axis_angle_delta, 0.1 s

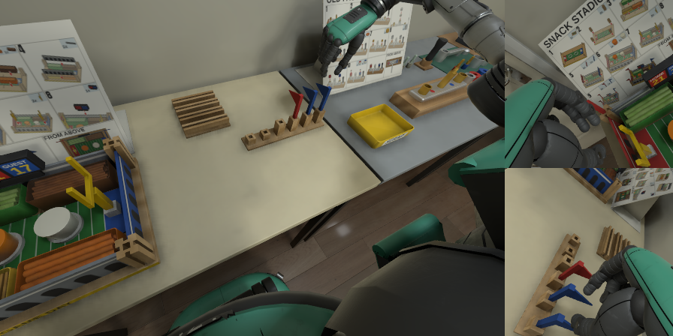R 494 -458 178, 1 2 -100, 4 100 2, 14, tips 16 26 125, 15 67 126, 7 43 74, -10 40 66, -22 39 60. L 401 420 292, -2 -2 -100, -100 0 2, 22, tips 15 -28 124, 24 -65 126, 6 -65 126, -10 -40 66, -21 -39 59. Base. Head -26 48. Camera 133 -35 462, 48 -29 -82, -43 -90 7

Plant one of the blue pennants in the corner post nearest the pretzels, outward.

right position: -0.2 -1.2 -1.8; rotation: -0.35 0.19 0.92 2.5; gripper: 1.5; thumb: 0.0 0.0 0.0; index: 0.1 0.0 0.0; middle: -0.1 0.0 0.0; ring: 0.0 0.0 0.0; little: 0.0 0.0 -0.1
left position: 0.0 0.0 0.0; gripper: 2.2; thumb: 0.0 0.0 0.0; index: 0.0 0.0 0.0; middle: 0.0 0.0 0.0; ring: 0.0 0.0 0.0; little: 0.0 0.0 0.0
base: 0.0 0.0 0.0
